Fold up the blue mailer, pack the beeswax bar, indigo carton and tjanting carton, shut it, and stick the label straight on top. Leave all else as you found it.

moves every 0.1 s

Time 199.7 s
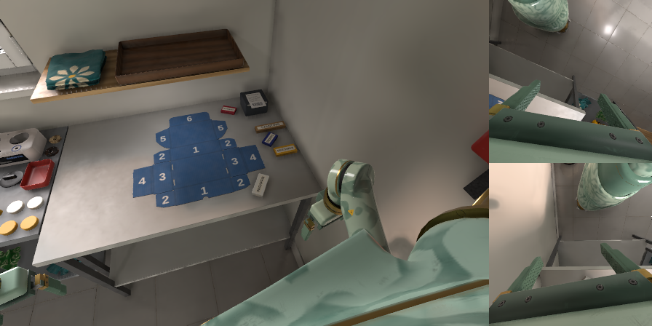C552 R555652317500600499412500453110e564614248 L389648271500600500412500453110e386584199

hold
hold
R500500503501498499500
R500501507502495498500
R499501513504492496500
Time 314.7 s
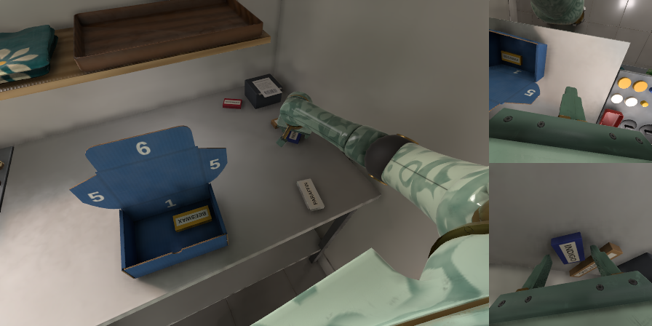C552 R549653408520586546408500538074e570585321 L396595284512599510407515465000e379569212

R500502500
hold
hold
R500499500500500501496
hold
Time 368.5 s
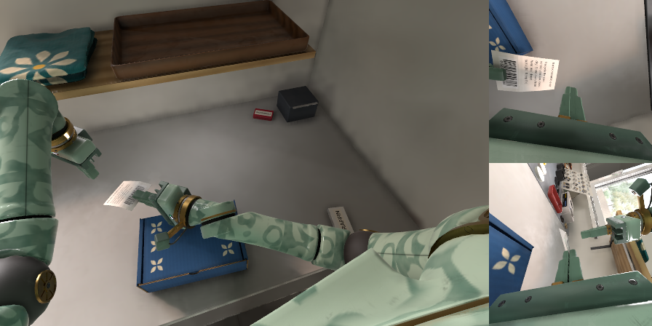C552 R439622323408518536484402506000e560612286 L411617335499600506407497536000e430582264

L500499499 B494511483
B491517474
B488522465
B485527457
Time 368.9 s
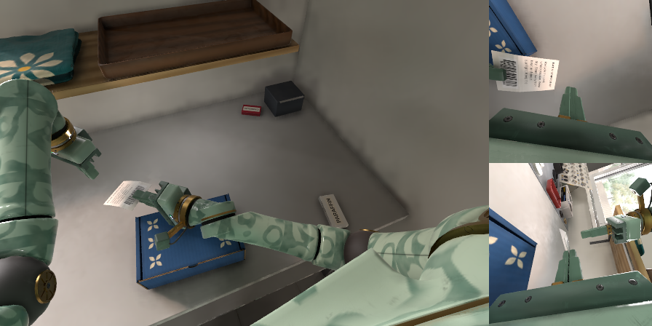C552 R439622323408518536484402506000e559611288 L411617335499600506407497536000e430582264

B482532449
B480537443
B479541437
B478544431
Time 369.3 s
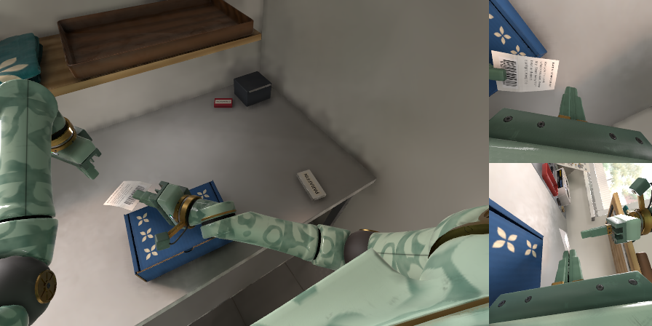C552 R439621323408518536484402506000e560612286 L411617335499600506407497536000e430582264

B476547427
B475549424
B475550422
B475550421
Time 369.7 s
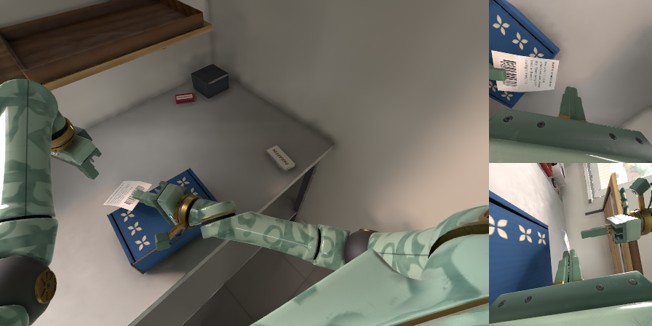C551 R439621324408518536484402506000e559612290 L411617335499600506407497536000e430582265

B474550422
B474550423
B475548425
B477546429
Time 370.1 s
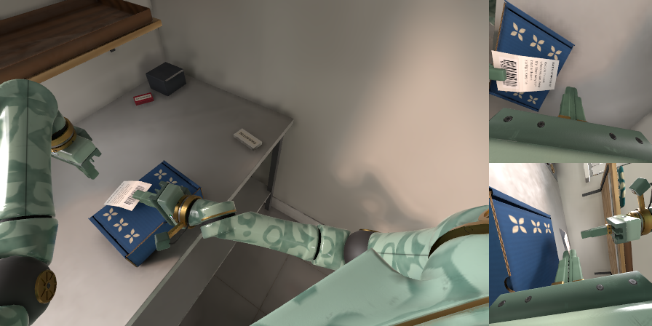C551 R439621324408518536484402506000e559612290 L411617335499600506407497536000e430582265

B478543434
B480539439
B482535445
B484531452
